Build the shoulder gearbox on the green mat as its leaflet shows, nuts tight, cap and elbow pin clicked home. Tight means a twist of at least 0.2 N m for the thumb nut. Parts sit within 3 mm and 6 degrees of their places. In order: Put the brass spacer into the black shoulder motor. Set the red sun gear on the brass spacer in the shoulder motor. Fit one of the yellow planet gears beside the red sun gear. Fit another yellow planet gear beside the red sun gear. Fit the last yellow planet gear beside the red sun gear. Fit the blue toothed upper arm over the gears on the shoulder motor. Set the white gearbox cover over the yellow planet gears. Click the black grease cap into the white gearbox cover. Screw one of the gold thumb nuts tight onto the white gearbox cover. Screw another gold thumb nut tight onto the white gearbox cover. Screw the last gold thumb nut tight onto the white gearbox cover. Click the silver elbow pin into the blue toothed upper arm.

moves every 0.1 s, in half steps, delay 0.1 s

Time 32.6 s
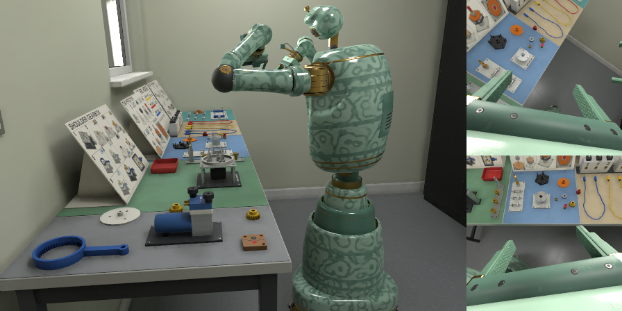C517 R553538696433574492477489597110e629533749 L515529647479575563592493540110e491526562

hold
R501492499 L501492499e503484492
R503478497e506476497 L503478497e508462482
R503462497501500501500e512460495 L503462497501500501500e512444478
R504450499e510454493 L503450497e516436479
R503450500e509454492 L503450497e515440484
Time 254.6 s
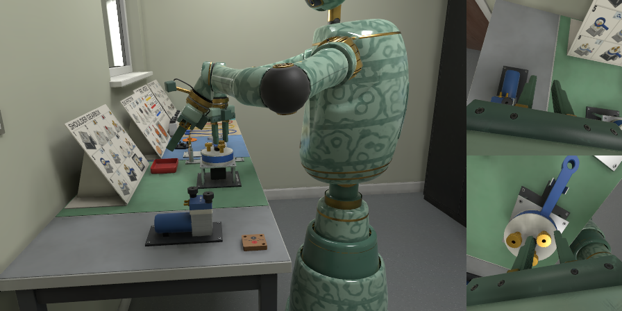C517 R485582564501600499566500575035e520530626 L455564480443582500499500600028e521521417

R501498499501438501500
hold
hold
hold
R500502500497500500500
R501502499497500500465
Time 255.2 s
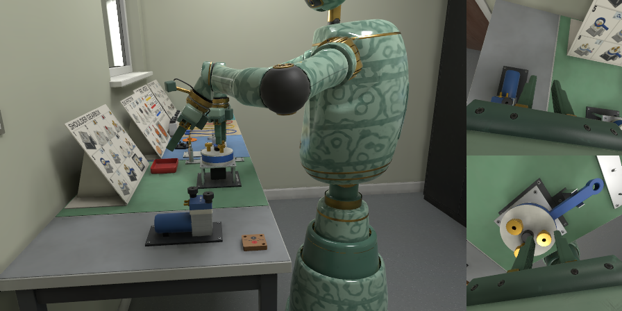C517 R485582564501600499534500594035e521534626 L455564480443582500499500600028e521521417

hold
hold
hold
R503500500500508500500
R503500500500546500500
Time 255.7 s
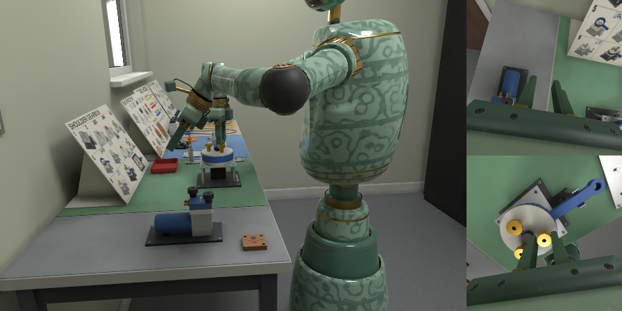C517 R485582564501600498536501593025e521534626 L455564480443582500499500600028e521521417

R503500500500586500500
R501500501500604500500
R501500501499606499500
R501500501499606499500
R501500501501608499500
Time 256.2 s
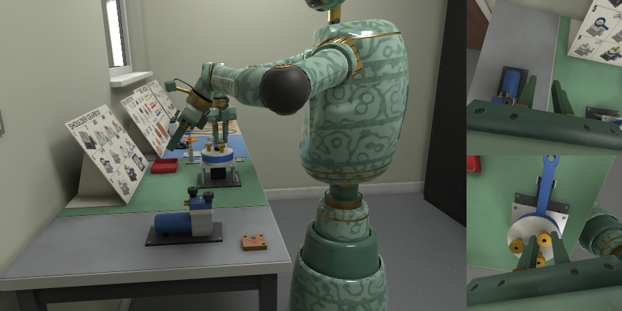C517 R485582563500600498593501537025e520529627 L455564480443582500499500600028e521521417

R501500501501608499500
R501500501500606497500e497478500
R501500501499606499500
R501500501499606499500
R501500501500608497500
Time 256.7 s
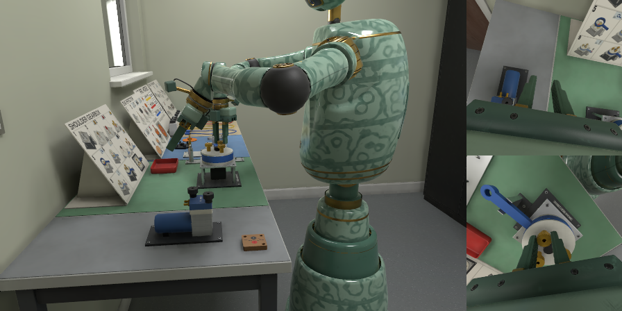C517 R486582563500600498573499432025e519520627 L455564480443582500499500600028e521521417

R501500501500608497500
R500500503500606500500
R500500503500602500500
R500500503500582500500
R500500503500562500500
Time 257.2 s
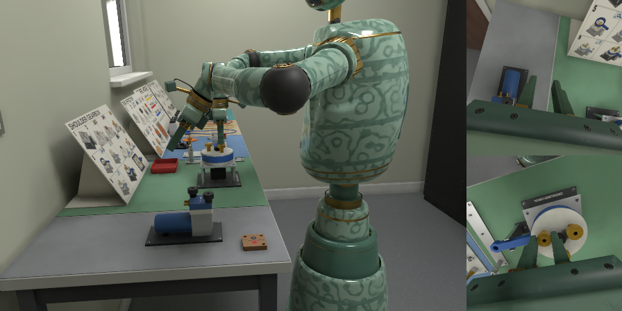C517 R486582563500600498493498400025e518513626 L455564480443582500499500600028e521521417

R501500504500552500500
R501500504500546500500
R501500504500528500500
hold
hold
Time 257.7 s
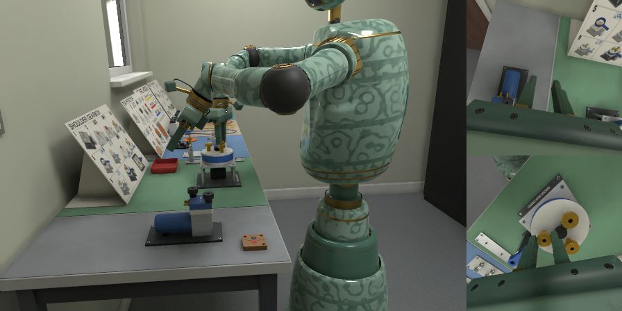C517 R486582563500600498456499410025e518509625 L455564480443582500499500600028e521521417

R500500503500516500500
R500500503500530500500
R500500503500522500500
hold
hold
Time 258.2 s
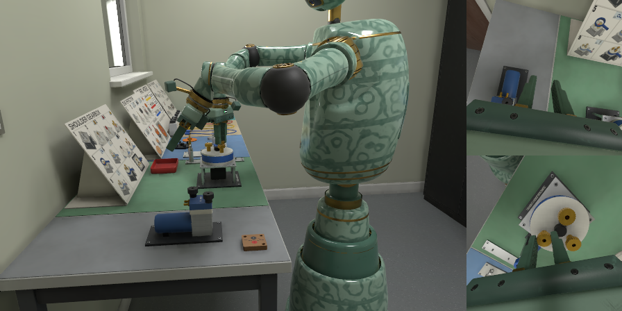C517 R486582563500600498444499417025e517508625 L455564480443582500499500600028e521521417

R500500503500516500500
R500500503500530500500
R500500503500522500500
hold
hold
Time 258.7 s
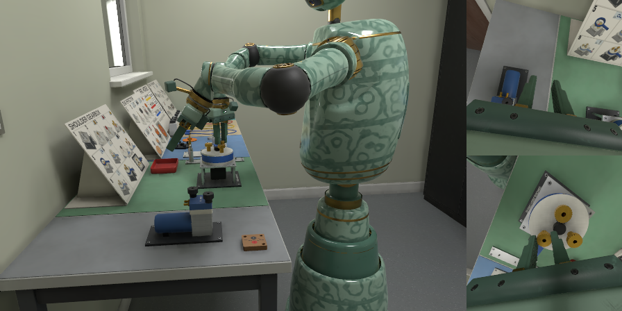C517 R486582563501600498433499426025e517507625 L455564480443582500499500600028e521521417

R501500501500500500500
hold
hold
hold
R501500501500500500510
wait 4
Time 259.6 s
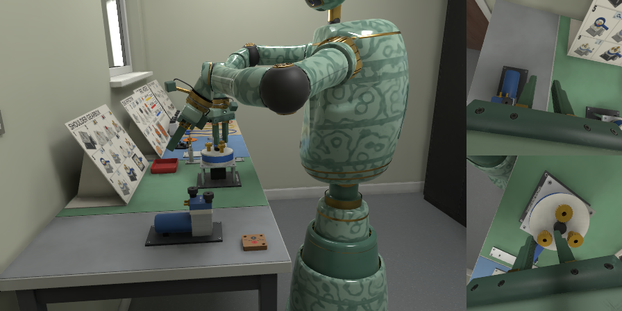C517 R486582563501600498432499426035e517507625 L455564480443582500499500600028e521521417

hold
R498478504
R495460510501492499500
R492464521500462492500
R488476534500430486500
R481484545499414484500
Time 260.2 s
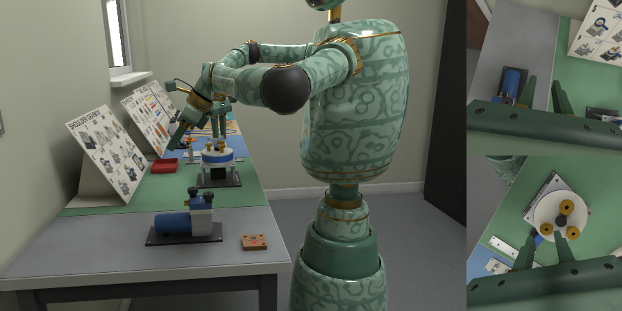C517 R484575567505600499449501414035e518504626 L455564480443582500499500600028e521521417

R480486549499408482500
R481488550499406482500
R480488552501406483500
R478490553506406483500
R477492554512406486500
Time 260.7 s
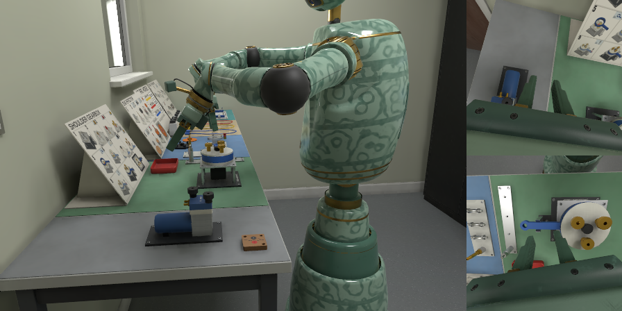C517 R479572581518598508535501406035e518510628 L455564480443582500499500600028e521521417

R474494554515406489500e497520491
R474496554515404489500
R474502551515404489500
R473506547514406492500
R472512543516406499500
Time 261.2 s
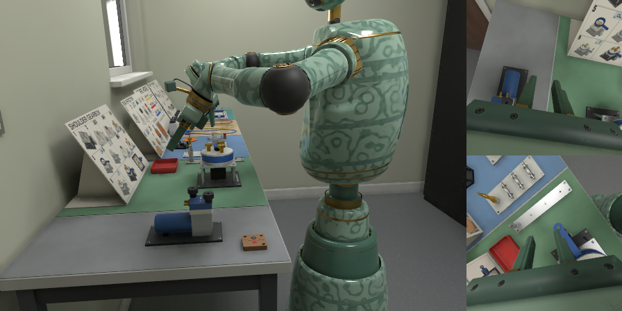C517 R472572595509594532595501470035e518515627 L455564480443582500499500600028e521521417

R470518541515406505500e526568539
R469526540515406508500e538582547
R468532538514406512500e550580554
R469534534512404513500
R472536529512404513500
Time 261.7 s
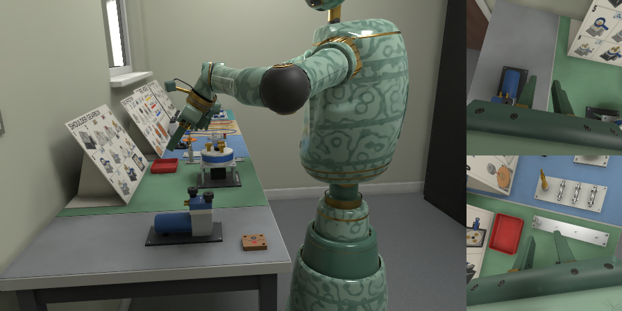C517 R463579607471589536583504556035e527533638 L455564480443582500499500600028e521521417

R474536525512406513500
R477532522512412513500
R482524516510432510500
R490516510505452506500
R496508501501474504500
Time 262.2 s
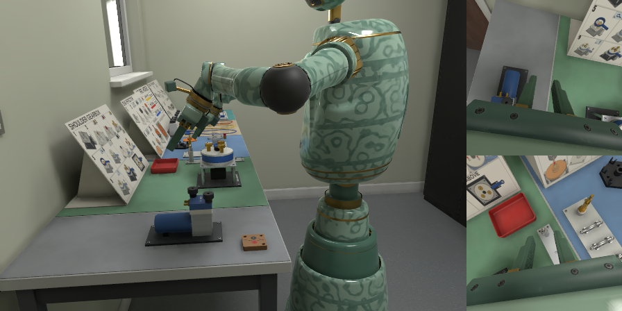C517 R457587614444582513521500598035e542540653 L455564480443582500499500600028e521521417

R499500499
hold
hold
R487518501
R473536500500498500500
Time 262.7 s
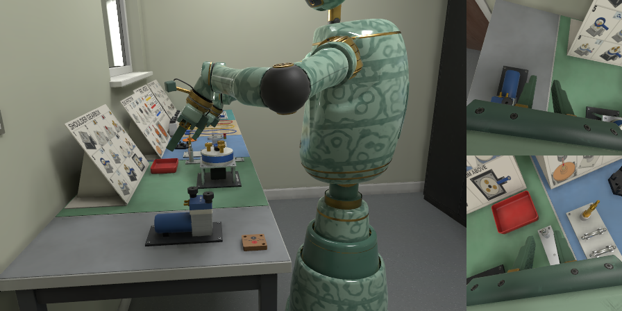C517 R456588614442581509514500599035e544540655 L455564480443582500499500600028e521521417

R473542500
R479538501
R486532500497500500500
R490526501
R496516501
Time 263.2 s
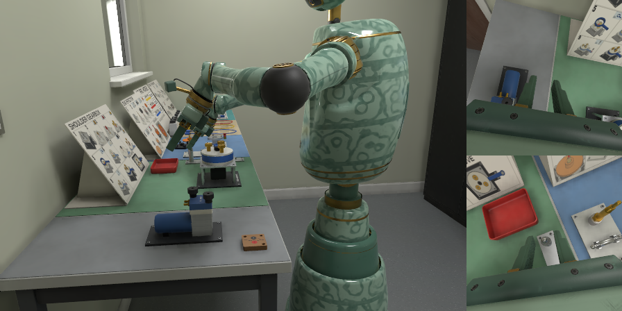C517 R450598615442581507513501599035e542544650 L455564480443582500499500600028e521521417

hold
hold
R501498499501500501465
hold
R500500500500500500500
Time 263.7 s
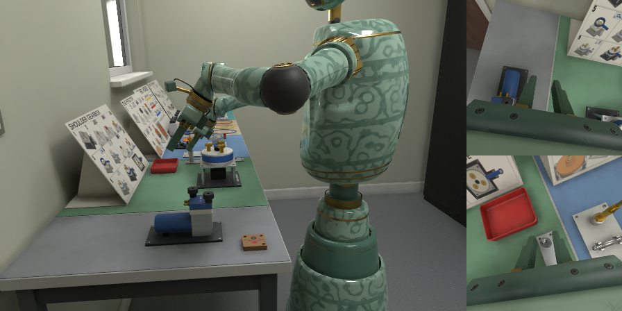C517 R450600615442581508513500599016e542545649 L455564480443582500499500600028e521521417

hold
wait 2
R500478500
R501454501
R501442501
R501436499
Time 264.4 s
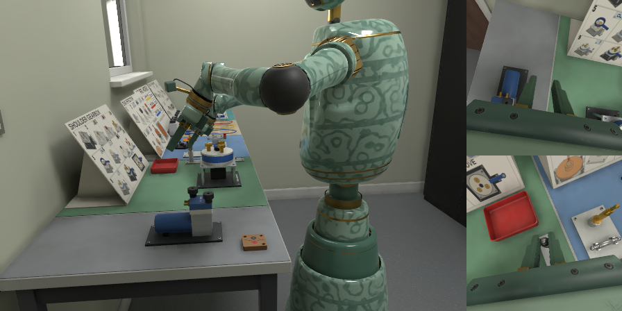C517 R450595615442581507513500599015e541543650 L455564480443582500499500600028e521521417

R513434491500498500500
R525432482500494500500
R539430472500492500500
R551432464499490499500
R562450455499488499500
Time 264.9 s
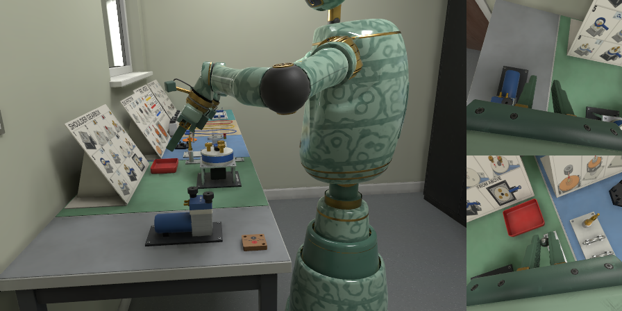C517 R455577611441581505509500600015e542536655 L455564480443582500499500600028e521521417

R573474449500488500500
R575500446500488500500
R571516447499490499500
R557520458499492499500
R541518470501494499500
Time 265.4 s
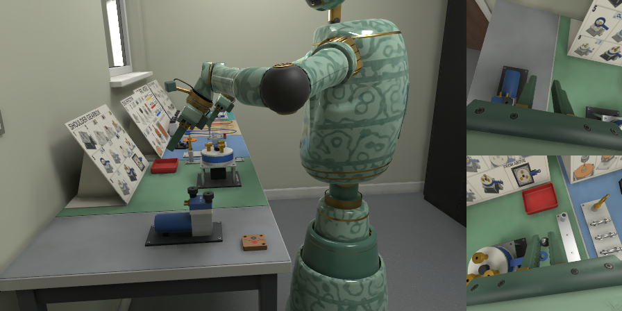C517 R474572597441581499499501600015e545534658 L455564480443582500499500600028e521521417

R522512485500496500500
hold
R501500499
hold
hold
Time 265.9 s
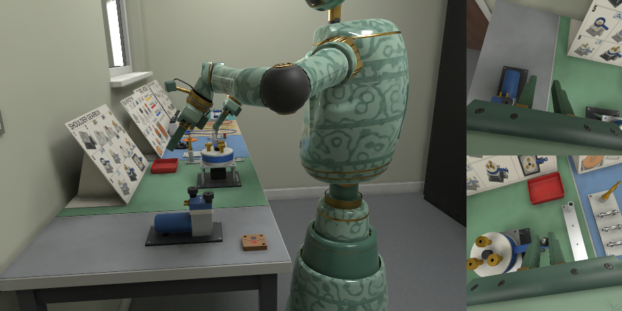C517 R479574593441581497496501600015e546536658 L455564480443582500499500600028e521521417

hold
R500502500
R500506500500500497500
R500508500
R500510500
R501510499
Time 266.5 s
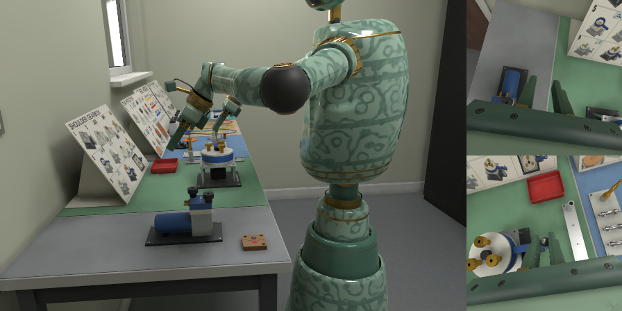C517 R479576593442582497496501600015e545537657 L455564480443582500499500600028e521521417

R503510500
R501510501
R500510500
R500508500
R500508500
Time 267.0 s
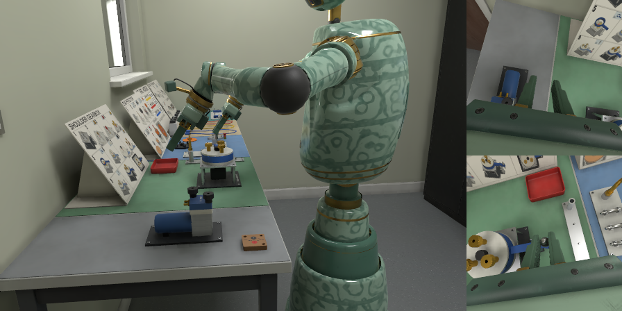C517 R479579593442582497496501600015e546538657 L455564480443582500499500600028e521521417

R501510501
R503510500
R501510499
R500510500
R500510500
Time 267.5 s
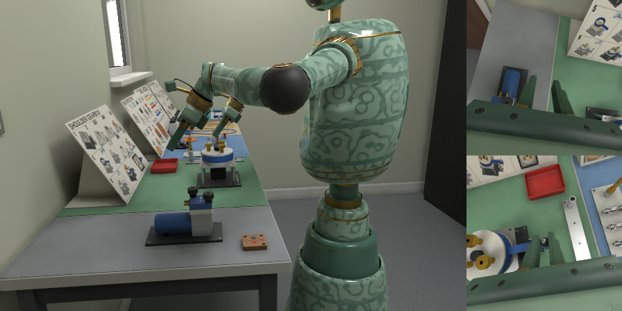C517 R479582593442582497496501600015e547540657 L455564480443582500499500600028e521521417

R501510501
R503508500
R501508501
R500510500
R500510500
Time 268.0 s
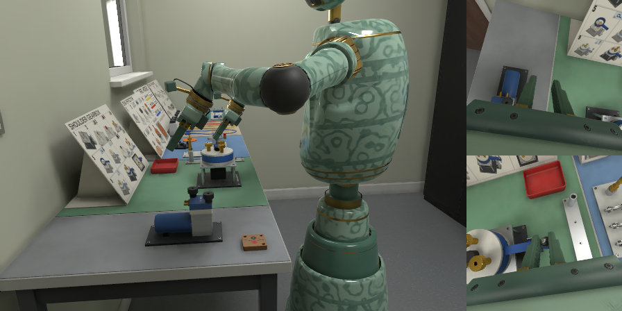C517 R479585594442582497496501600015e547541657 L455564480443582500499500600028e521521417

R501508499
R501508499
R500508500
hold
hold
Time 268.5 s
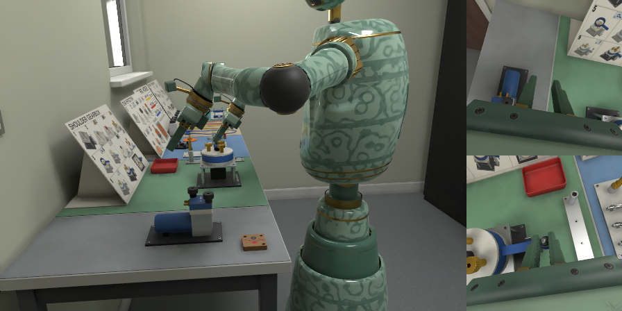C517 R478587593442582497496501600015e548543656 L455564480443582500499500600028e521521417

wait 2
R503502500
R503504500
R500506500
R500508500
R500512500
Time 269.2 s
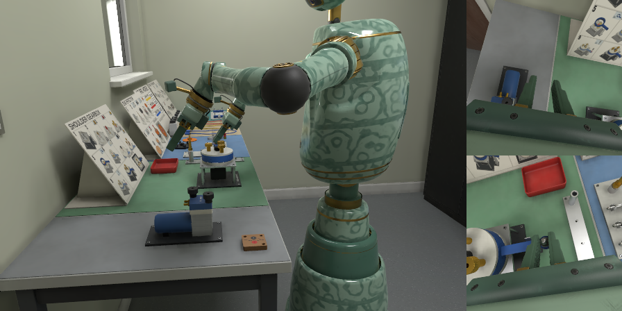C517 R479588594442581497496501600015e548543656 L455564480443582500499500600028e521521417

R501514499
R501518499
R501520499
hold
hold
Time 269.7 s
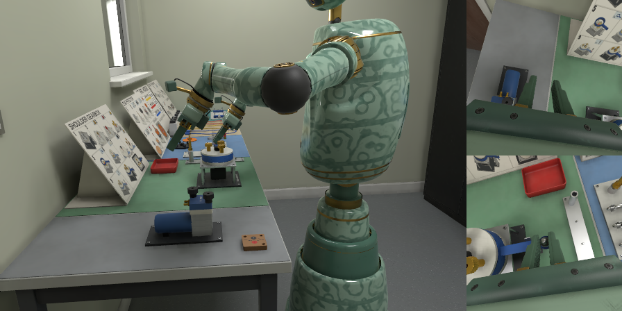C517 R479588594441580497496500600015e548543656 L455564480443582500499500600028e521521417

R501512499
R501506499
R501500499
R501494499
R500492500
R500494500
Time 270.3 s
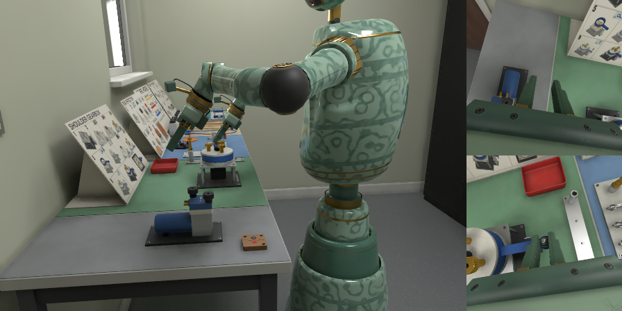C517 R479588593442582497496500600015e548543656 L455564480443582500499500600028e521521417

hold
hold
R503498500
R503500500500500500510
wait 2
R500502500
hold
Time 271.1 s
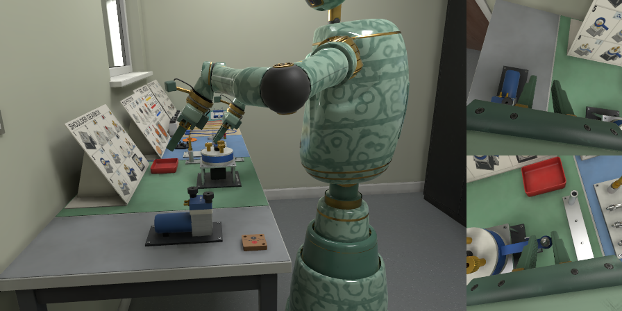C517 R479588593442582497496500600025e548543656 L455564480443582500499500600028e521521417

hold
hold
R501478501
R503456500500500500540
R506446495500498500540
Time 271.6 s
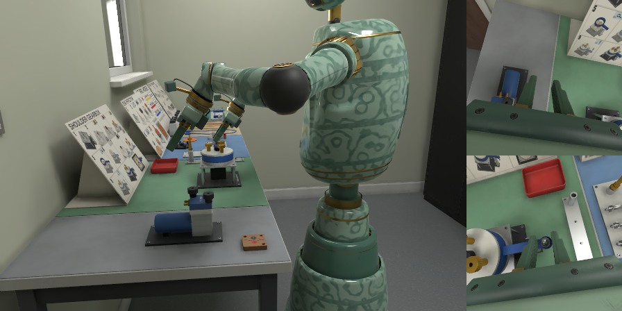C517 R479583594442582497496500600034e547541657 L455564480443582500499500600028e521521417

R512440489500496500540
R525434477500490500540
R537430466499484499536
R541428462499480499500
R541432465501482499500
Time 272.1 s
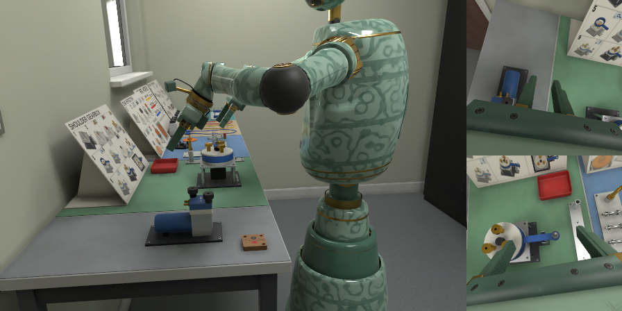C517 R485567588443582491486501599110e544534658 L455564480443582500499500600028e521521417

R534446471501486499500
R522464480500490500500
R512482489499494499500
hold
hold
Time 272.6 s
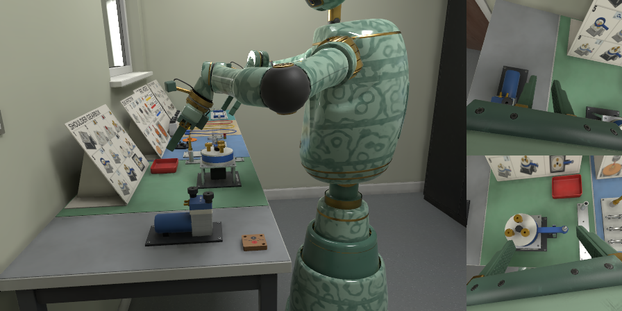C517 R491557582444582486476501597110e541526657 L455564480443582500499500600028e521521417

hold
hold
hold
hold
hold
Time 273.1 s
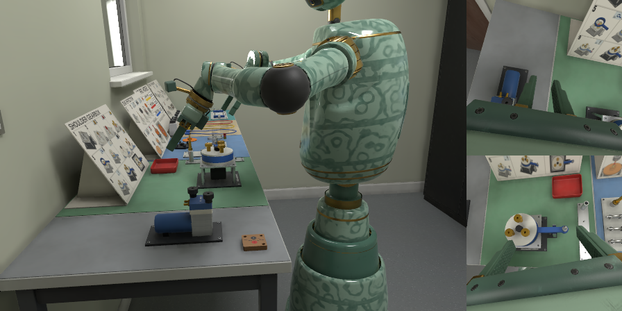C517 R491557582445582486476501597110e541526657 L455564480443582500499500600028e521521417

hold
hold
hold
hold
hold
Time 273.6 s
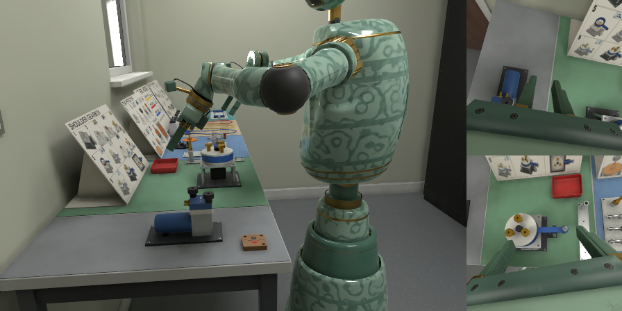C517 R491557582445582486476501597110e541526657 L455564480443582500499500600028e521521417

done
